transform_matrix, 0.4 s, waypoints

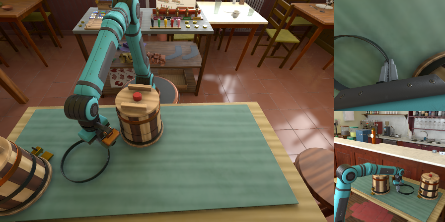R 759 116 34, 0 0 -100, -98 19 0, 1. Base. Camera 1002 485 661, -62 -18 -76, -32 95 3
matrix: -0.185 -0.983 -0.004 0.759 -0.983 0.185 0.000 0.116 0.001 0.004 -1.000 0.034; gripper: 0.001
base: 0.000 0.000 0.000

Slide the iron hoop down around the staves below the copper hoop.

matrix: -0.283 -0.948 0.143 0.723 -0.955 0.293 0.055 0.132 -0.094 -0.121 -0.988 0.197; gripper: 0.000
